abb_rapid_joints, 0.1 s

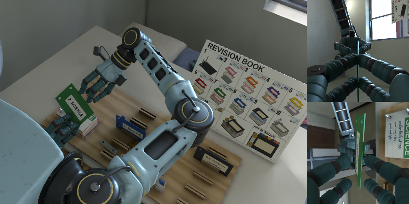R joints 87 22 -87 82 132 -90 72, 382 19 218, -61 37 -70, 74 -6 -67, 17, tips 19 -17 131, 19 16 131, -19 16 131, -19 -17 131. L joints 35 37 -116 108 -109 -93 105, 310 38 148, 71 -39 59, 63 -3 -77, 0, tips 18 5 130, 19 -6 130, -19 -5 130, -19 6 130. Torso joints 672. Base. Camera -67 -373 897, 60 24 -77, 47 -88 9
T_ROB_R: MoveAbsJ [86.8,22.0,-86.7,81.6,132.2,-90.3,72.3], vmax, fine, tool0;
T_ROB_R: g_MoveTo 17.0;
T_ROB_R: Set_thumb [18.6,-16.9,130.5];
T_ROB_R: Set_index [18.6,16.3,130.7];
T_ROB_R: Set_middle [-18.6,16.2,130.8];
T_ROB_R: Set_ring [-18.6,-16.7,131.0];
T_ROB_L: MoveAbsJ [35.1,36.6,-115.6,107.9,-109.3,-93.2,105.0], vmax, fine, tool0;
T_ROB_L: g_MoveTo 0.0;
T_ROB_L: Set_thumb [18.4,5.2,129.6];
T_ROB_L: Set_index [18.6,-6.3,129.9];
T_ROB_L: Set_middle [-18.6,-5.3,130.3];
T_ROB_L: Set_ring [-18.6,6.1,130.0];
Set_torso [671.7];
Set_base [0.0,0.0,0.0];

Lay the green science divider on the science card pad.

T_ROB_R: MoveAbsJ [90.7,32.9,-89.8,96.8,125.7,-88.1,73.6], vmax, fine, tool0;
T_ROB_R: Set_thumb [18.5,-16.9,130.5];
T_ROB_R: Set_index [18.6,16.6,130.7];
T_ROB_R: Set_middle [-18.6,16.8,130.6];
T_ROB_R: Set_ring [-18.6,-16.8,131.0];
T_ROB_L: MoveAbsJ [32.0,37.1,-113.2,112.1,-101.2,-93.0,102.8], vmax, fine, tool0;
T_ROB_L: g_MoveTo 0.6;
T_ROB_L: Set_thumb [18.3,-15.7,116.8];
T_ROB_L: Set_index [18.6,25.5,107.0];
T_ROB_L: Set_middle [-18.6,28.5,105.5];
T_ROB_L: Set_ring [-18.6,-25.2,106.5];
Set_torso [670.6];
Set_base [-0.1,0.0,0.0];
